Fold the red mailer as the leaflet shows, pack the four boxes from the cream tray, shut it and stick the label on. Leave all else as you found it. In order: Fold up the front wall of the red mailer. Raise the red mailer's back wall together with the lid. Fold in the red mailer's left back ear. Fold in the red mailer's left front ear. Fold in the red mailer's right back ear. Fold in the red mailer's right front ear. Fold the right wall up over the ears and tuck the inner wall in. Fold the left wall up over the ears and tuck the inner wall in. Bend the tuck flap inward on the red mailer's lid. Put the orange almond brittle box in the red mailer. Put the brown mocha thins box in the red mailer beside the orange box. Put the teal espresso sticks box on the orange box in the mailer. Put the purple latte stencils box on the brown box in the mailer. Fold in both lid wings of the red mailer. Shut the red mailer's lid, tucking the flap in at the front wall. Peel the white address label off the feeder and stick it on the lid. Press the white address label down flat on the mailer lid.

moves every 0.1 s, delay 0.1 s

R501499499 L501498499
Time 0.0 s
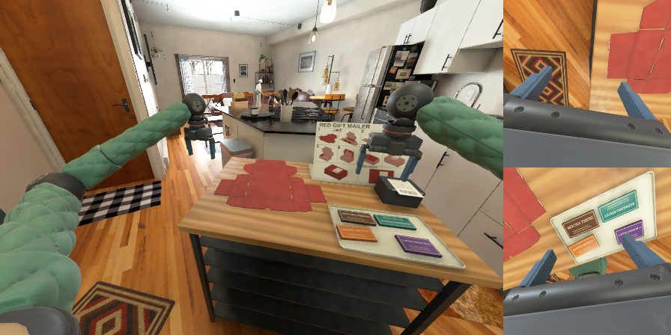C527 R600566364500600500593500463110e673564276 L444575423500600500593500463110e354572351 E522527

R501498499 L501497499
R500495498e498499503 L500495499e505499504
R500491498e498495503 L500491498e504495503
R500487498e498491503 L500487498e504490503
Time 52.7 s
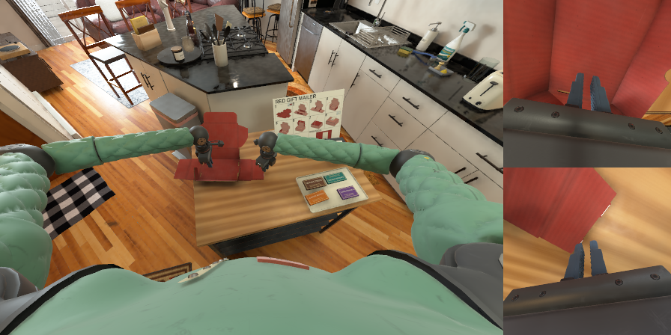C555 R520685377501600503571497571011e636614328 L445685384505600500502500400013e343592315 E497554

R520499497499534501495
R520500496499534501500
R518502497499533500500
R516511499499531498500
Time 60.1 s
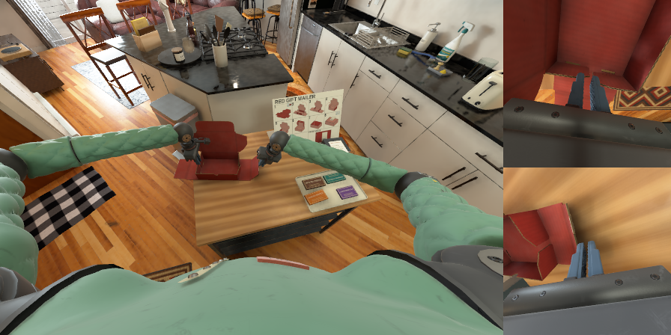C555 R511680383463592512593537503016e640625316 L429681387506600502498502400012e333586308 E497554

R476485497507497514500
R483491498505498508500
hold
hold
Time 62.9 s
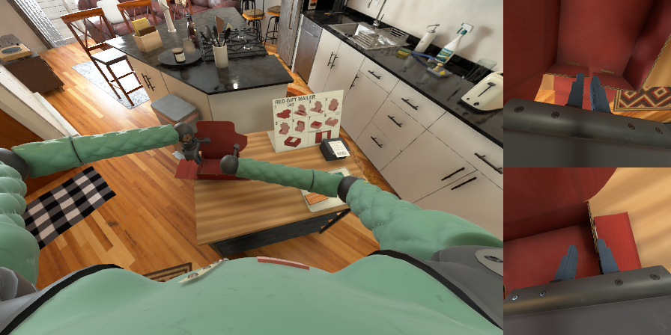C555 R479687390503579562600499497024e599645326 L430681388507600502497502400013e335587310 E497554

R509502503500499502490 L500512496498500501504
R510500502500498503500 L500511496
R507499501500498504489 L500510496499500501506
R507499501500497504500 L500509496
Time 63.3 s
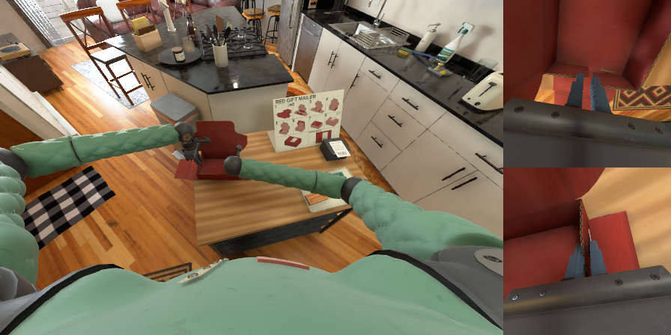C555 R481688389499579562600502500007e603645323 L430680387506600501497501400015e335586309 E497554

R505500500500497504500 L500509496499500501504
R504499500500500501500 L501508497
R503499500500503497500
hold
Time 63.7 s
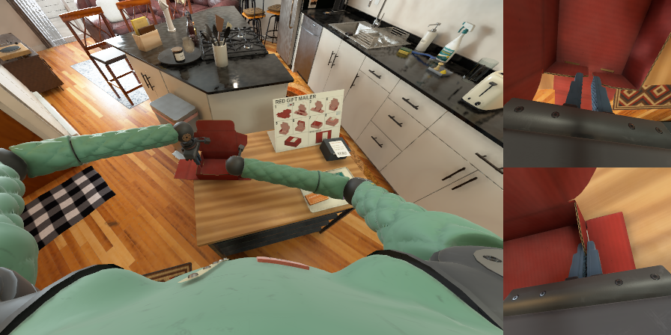C555 R482688389500579562600501499002e604645322 L430680386506600501497501400016e334586308 E497554

hold
L501508497
hold
R502499499500501500514 L501509497499500501497
L501513497
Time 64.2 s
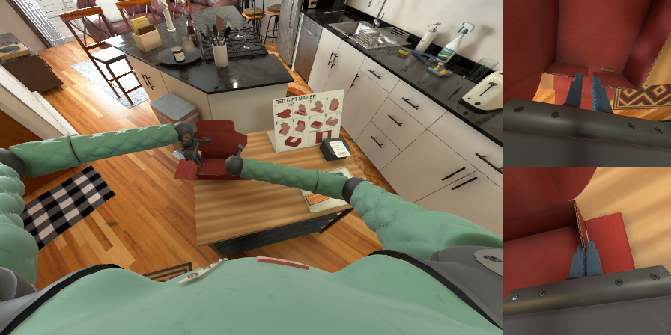C555 R482688389500579562600501499002e604645322 L430680386506600501497501400016e335586308 E497554

R502498499500500500524 L501517496
R502492496498500500500e499496505 L501519496
R506487494496501499508e501495507
R505476488492501500500e502494507 L499516496498499501500
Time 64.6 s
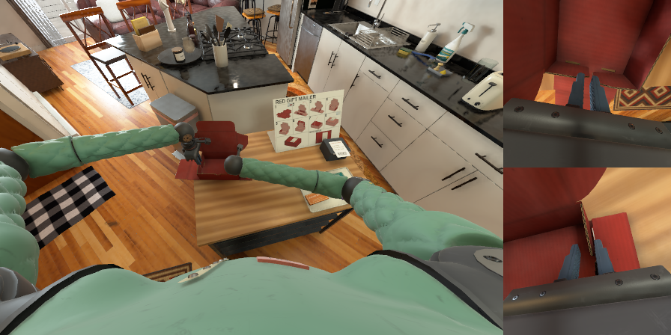C555 R482686389500580561600501499029e604644324 L430681387506600502497502400011e335587309 E497554

R506467484488499502521e505492506 L498516496
R507461486483495509500e517489502
R510464490480492517522e530490495
R516472494481491524500e543493483
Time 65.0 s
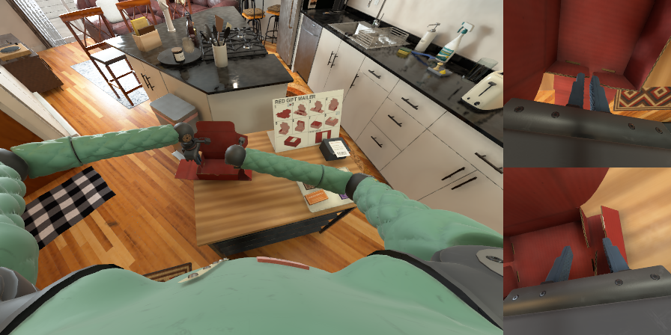C555 R484673383491589545600509502061e611640325 L430681387506600502497502400011e334587308 E497554

R520483497484491527523e548496473
R523488499486492529500e548496468
R522491500487493529511
R518500501489495524500
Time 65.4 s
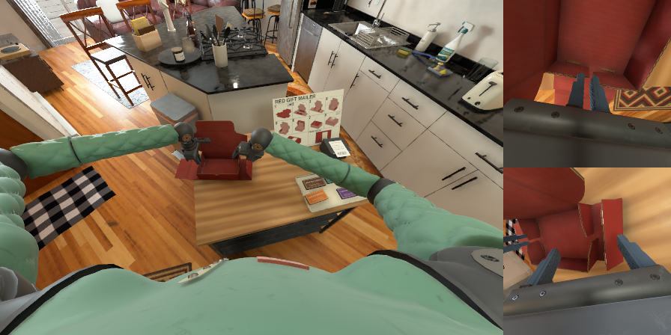C555 R490666382458588524591542508095e625638316 L429681387506600502497502400011e334587308 E497554

R512512502491496518500
R505525502492498511500
R501531502494499506500
R499523501
